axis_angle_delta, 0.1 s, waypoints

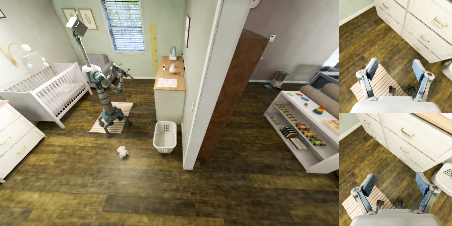R 526 -143 244, 71 1 -70, 0 -100 -2, 96. L 528 155 241, 71 0 -71, 1 -100 1, 85. Base. Camera -298 -2009 1233, 49 53 -69, 74 -67 1

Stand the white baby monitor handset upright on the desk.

right position: 0.0 -0.1 0.0; rotation: -0.07 -0.42 0.91 0.2
left position: 0.0 -0.1 0.0; rotation: 0.44 -0.84 0.30 0.2
base: 3.2 0.6 -0.4
